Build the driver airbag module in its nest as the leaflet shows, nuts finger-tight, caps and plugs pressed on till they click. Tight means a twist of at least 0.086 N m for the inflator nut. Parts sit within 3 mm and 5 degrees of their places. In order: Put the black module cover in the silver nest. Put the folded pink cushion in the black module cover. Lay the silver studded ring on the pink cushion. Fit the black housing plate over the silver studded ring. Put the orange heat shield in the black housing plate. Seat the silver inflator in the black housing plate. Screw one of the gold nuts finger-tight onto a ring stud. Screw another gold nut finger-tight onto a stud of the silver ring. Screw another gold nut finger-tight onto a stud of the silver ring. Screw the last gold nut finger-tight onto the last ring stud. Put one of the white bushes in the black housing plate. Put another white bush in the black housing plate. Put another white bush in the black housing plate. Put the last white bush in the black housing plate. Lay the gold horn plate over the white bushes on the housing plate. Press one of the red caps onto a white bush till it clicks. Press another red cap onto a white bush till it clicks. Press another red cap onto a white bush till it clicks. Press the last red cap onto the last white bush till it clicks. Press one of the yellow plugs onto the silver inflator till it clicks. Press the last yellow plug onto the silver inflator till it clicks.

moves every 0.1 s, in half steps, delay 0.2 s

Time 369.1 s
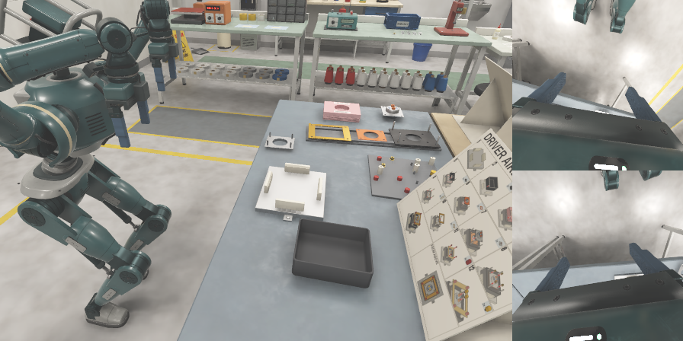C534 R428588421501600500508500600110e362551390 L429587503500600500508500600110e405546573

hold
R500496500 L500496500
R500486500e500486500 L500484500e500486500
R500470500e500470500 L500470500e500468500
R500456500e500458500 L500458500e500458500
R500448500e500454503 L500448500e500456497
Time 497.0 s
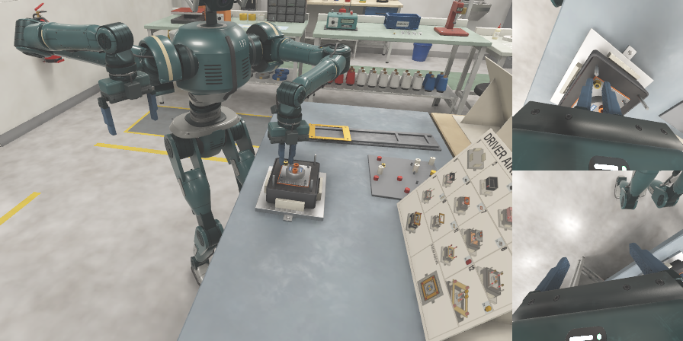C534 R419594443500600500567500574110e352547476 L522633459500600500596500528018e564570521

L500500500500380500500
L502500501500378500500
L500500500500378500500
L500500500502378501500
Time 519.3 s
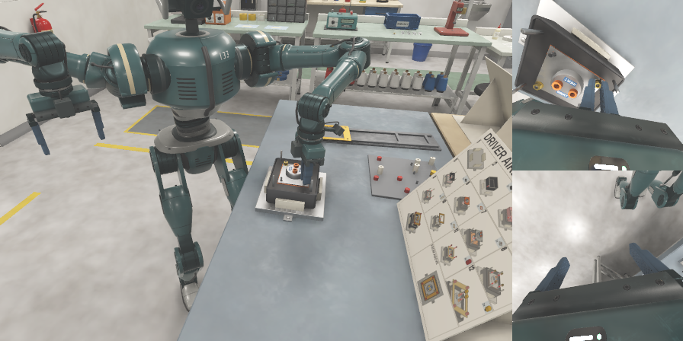C534 R392594417500600500579500562110e332547460 L534632434500600500517500401010e572561498

L501500498500606500500
L501500498498620499500
L501500498498622499500
L501500498500620497500e500500500
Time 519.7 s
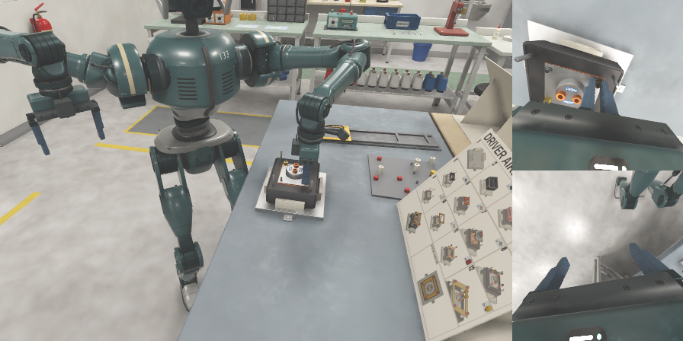C534 R392594417500600500579500562110e332547460 L534632434500600500474500403010e572562498

L501500498498622499500
L501500498498622499500
L501500498498622499500
L501500498498620499500e500500500
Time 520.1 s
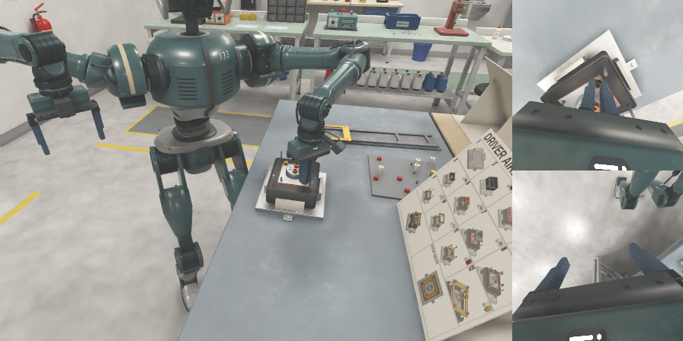C534 R392594417500600500579500562110e332547460 L534632434500600500409500458010e572563498

L501500498498620499500
L501500498498622499500
L501500498498622499500
L501500498498622499500
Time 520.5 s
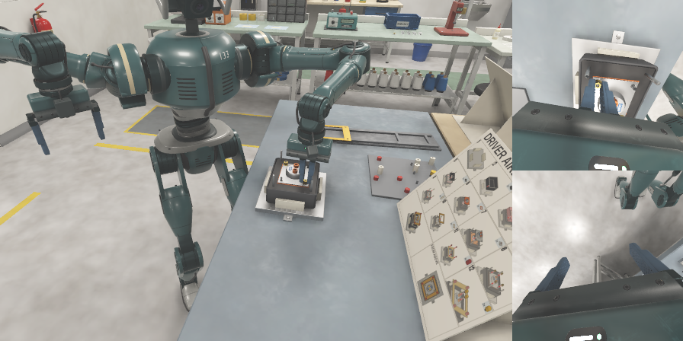C534 R392594417500600500579500562110e332547460 L534632434500600500409500542010e572564498

L500500500500622497500e500502500
L500500500500620497500
L500500500500622500500
L500500500500622500500
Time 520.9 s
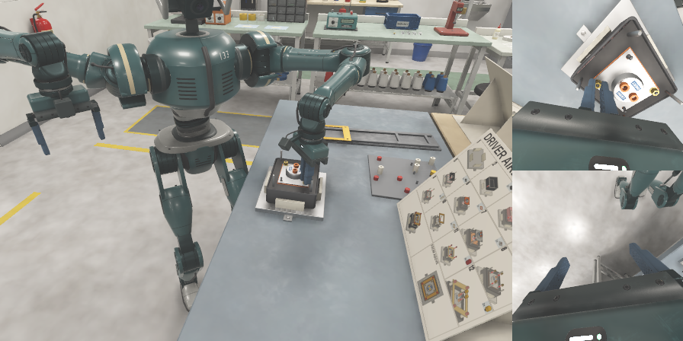C534 R392594417500600500579500562110e332547460 L534632434500600500474500597010e573566498

L500500500500622500500e500500500
L500500500500620497500
L500500500500622497500
L500500500500622500500
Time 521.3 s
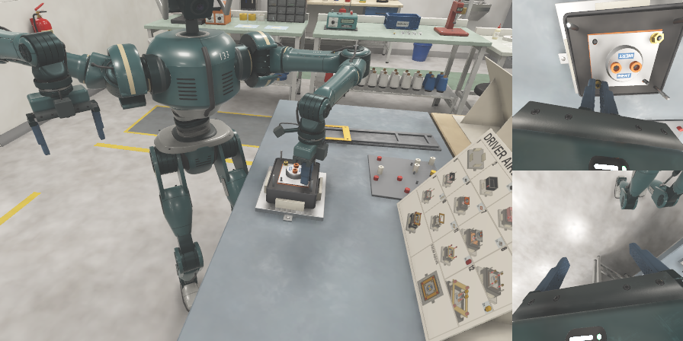C534 R392594417500600500579500562110e332547460 L534632434500600500558500582010e573567498

L500500500500622500500e500500500
L502500501501620498500
L502500501500596497500
L502500501500548500500
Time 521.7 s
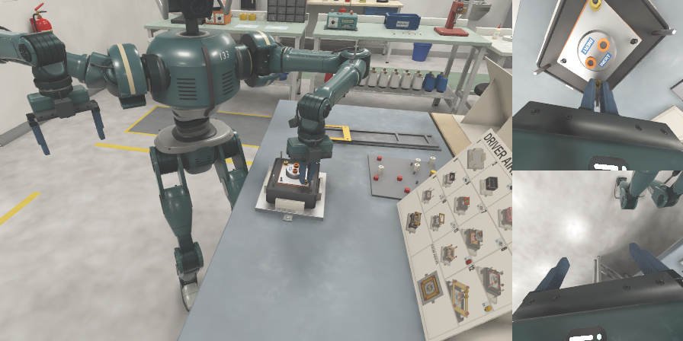C534 R392594417500600500579500562110e332547460 L534632434500600500600500508010e573567498

L502500501500514500500
hold
hold
L500500500500500500510
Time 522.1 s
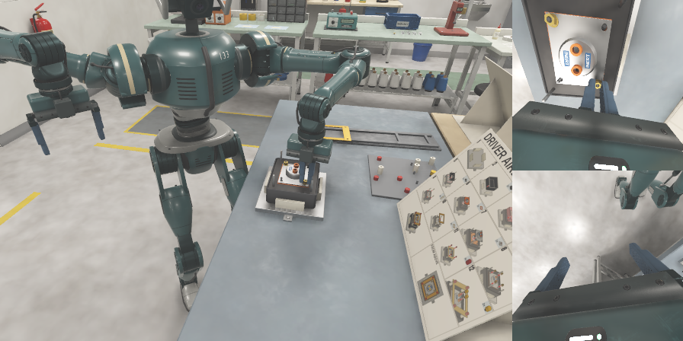C534 R392594417500600500579500562110e332547460 L534632434500600500594500465010e573568498

L500500500500500500508
hold
hold
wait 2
L500500500500474500500
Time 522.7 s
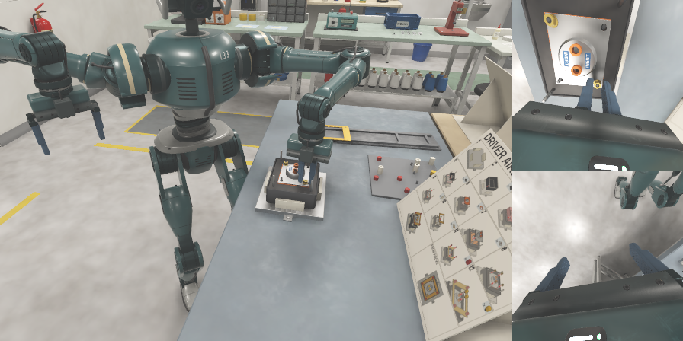C534 R393594417500600500579500562110e332547460 L534632434500600500594500465017e573568498

L500500500500426500500
L500500500500392500500e498492499
L500500500500380500500
L500500500502378501500
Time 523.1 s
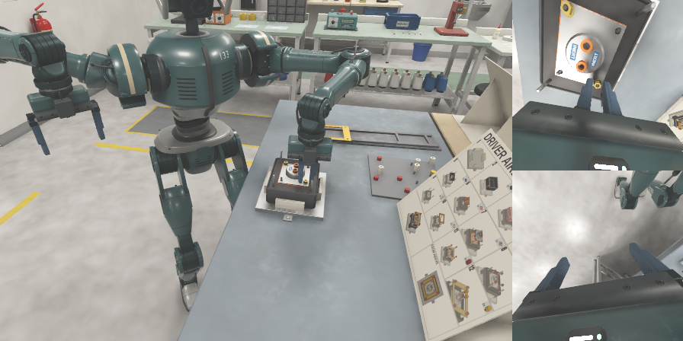C534 R393594417500600500579500562110e332547460 L534632434500600500600500498018e573568498

L500502500500378503500
L500500500499378502500
L500500500500378500500e498490499
L500500500500378500500
